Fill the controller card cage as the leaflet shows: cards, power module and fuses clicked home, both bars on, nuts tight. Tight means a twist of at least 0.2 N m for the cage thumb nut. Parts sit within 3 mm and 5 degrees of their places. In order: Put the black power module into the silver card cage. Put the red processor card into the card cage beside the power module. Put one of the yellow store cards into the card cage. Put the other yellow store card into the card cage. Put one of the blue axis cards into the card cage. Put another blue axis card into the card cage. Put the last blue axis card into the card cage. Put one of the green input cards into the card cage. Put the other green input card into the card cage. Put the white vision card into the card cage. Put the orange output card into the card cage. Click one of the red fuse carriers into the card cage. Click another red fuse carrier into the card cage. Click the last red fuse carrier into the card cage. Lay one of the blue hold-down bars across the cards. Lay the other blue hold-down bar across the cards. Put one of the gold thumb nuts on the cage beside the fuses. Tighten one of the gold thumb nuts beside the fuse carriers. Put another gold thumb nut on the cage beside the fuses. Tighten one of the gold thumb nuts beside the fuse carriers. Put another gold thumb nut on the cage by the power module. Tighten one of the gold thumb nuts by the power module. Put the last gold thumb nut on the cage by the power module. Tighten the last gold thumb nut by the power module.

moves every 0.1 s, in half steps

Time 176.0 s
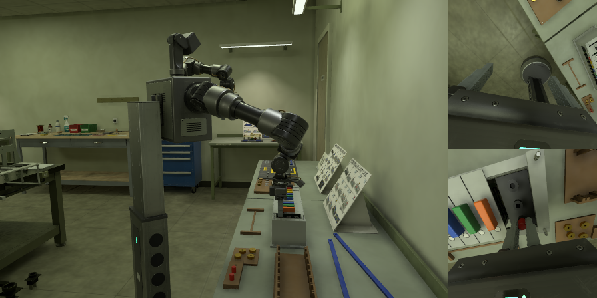C509 R559623596500600500484500401015e558529541 L507535787500600500550500413110e446452787

hold
R500498498500500500514
R500500500
hold
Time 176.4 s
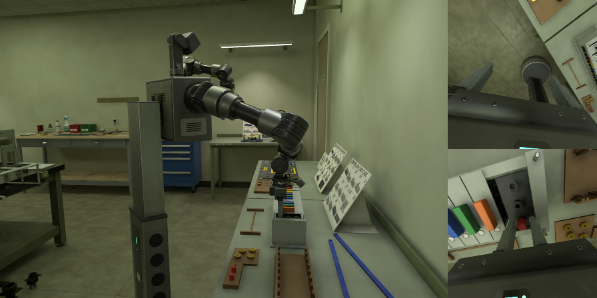C509 R559623596500600500484500401029e557529540 L507535787500600500550500413110e446452787

hold
hold
hold
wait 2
R498468498
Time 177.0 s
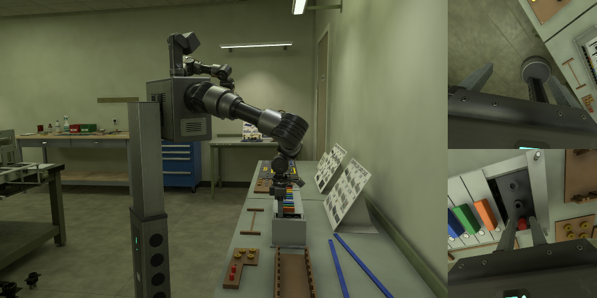C509 R559623596500600500484500401029e558529541 L507535787500600500550500413110e446452787

R492440492
R476432467
R455446438
R438468415
